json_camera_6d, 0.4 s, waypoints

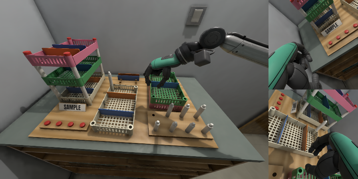R 86 -25 389, -11 73 68, -91 -34 22, 28, tips 15 25 125, 24 68 125, 6 68 125, -10 40 66, -21 39 59. L -463 116 140, -1 77 64, -5 64 -77, 19, tips 17 -23 107, 17 -71 107, 7 -44 74, -10 -40 66, -21 -39 60. Base. Camera 1297, 1 -77 -64
{"right": {"position": [0.086, -0.025, 0.389], "rotation": [-0.393, 0.596, -0.700, -0.913, -0.342, 0.221], "gripper": 0.028, "thumb": [0.015, 0.025, 0.125], "index": [0.024, 0.068, 0.125], "middle": [0.006, 0.068, 0.125], "ring": [-0.010, 0.040, 0.066], "little": [-0.021, 0.039, 0.059]}, "left": {"position": [-0.463, 0.116, 0.140], "rotation": [0.999, 0.043, -0.029, -0.050, 0.642, -0.765], "gripper": 0.019, "thumb": [0.017, -0.023, 0.107], "index": [0.017, -0.071, 0.107], "middle": [0.007, -0.044, 0.074], "ring": [-0.010, -0.040, 0.066], "little": [-0.021, -0.039, 0.060]}, "base": [0.000, 0.000, 0.000]}

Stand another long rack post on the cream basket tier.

{"right": {"position": [0.168, 0.053, 0.387], "rotation": [-0.390, 0.587, -0.709, -0.916, -0.329, 0.232], "gripper": 0.027, "thumb": [0.015, 0.025, 0.124], "index": [0.024, 0.068, 0.125], "middle": [0.006, 0.068, 0.125], "ring": [-0.010, 0.040, 0.066], "little": [-0.021, 0.039, 0.059]}, "left": {"position": [-0.463, 0.116, 0.140], "rotation": [0.999, 0.042, -0.026, -0.047, 0.641, -0.766], "gripper": 0.019, "thumb": [0.017, -0.023, 0.107], "index": [0.017, -0.071, 0.108], "middle": [0.006, -0.044, 0.074], "ring": [-0.010, -0.040, 0.066], "little": [-0.021, -0.039, 0.060]}, "base": [0.000, 0.000, 0.000]}
